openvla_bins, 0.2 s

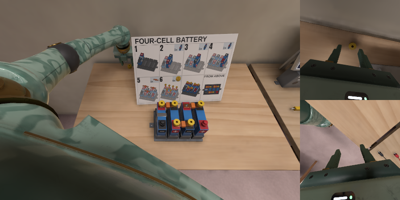R 474 173 387, 1 52 85, 58 -70 42, 60. L -136 -222 797, 0 37 93, 100 3 -1, 52. Base. Camera 607, 0 -53 -85

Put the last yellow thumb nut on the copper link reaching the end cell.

128 128 128 128 128 128 140 132 132 139 128 126 125 120 128 128 128
